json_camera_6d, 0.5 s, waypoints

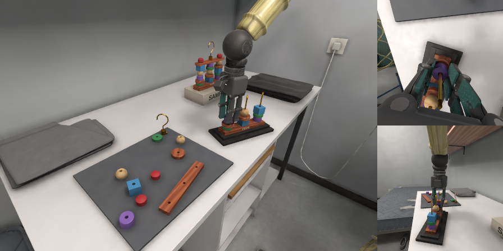R 142 -37 713, 0 86 51, -43 -46 77, 29. Camera 1204, 1 -86 -52
{"arm": {"position": [0.142, -0.037, 0.713], "rotation": [-0.901, 0.220, -0.374, -0.435, -0.464, 0.772], "gripper": 0.029}}

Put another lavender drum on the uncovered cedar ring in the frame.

{"arm": {"position": [0.142, -0.036, 0.714], "rotation": [-0.901, 0.219, -0.375, -0.434, -0.465, 0.771], "gripper": 0.043}}
